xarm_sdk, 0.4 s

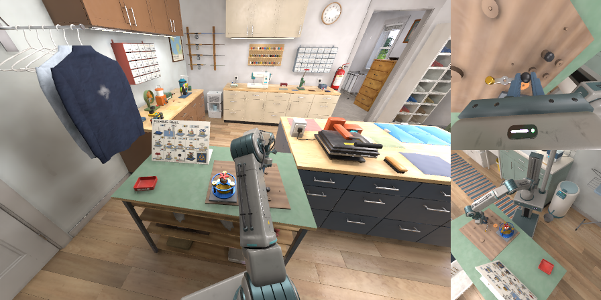R 562 -263 916, -28 21 -94, -94 -27 22, 20. Base. Camera 23 123 1541, 78 -26 -57, -31 -95 0
arm.set_servo_cartesian([562.3, -262.7, 916.4, 166.9, 16.0, -77.4])
arm.set_gripper_position(155)
base.move(0.0, 0.0, 0.0)

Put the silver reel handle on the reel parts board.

arm.set_servo_cartesian([532.0, -336.5, 914.6, 170.0, -20.7, -87.1])
arm.set_gripper_position(0)
base.move(0.1, 0.0, 0.0)
